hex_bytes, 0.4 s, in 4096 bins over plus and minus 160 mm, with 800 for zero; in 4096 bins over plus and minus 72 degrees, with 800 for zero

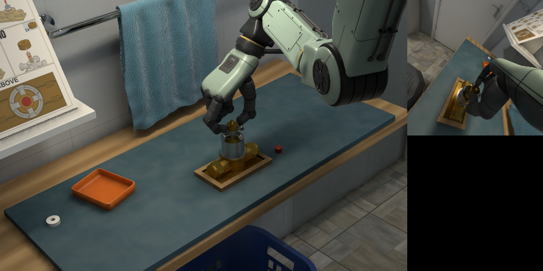R 20 693 1133, 1 100 0, -83 0 -55, 15, tips 22 32 128, 23 78 131, 8 54 76, -13 51 68. Camera 814, -3 53 85, 100 6 0

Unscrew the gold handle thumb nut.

7F97E8804808805B98D4780580C8037FF8168008007F78898017E087E
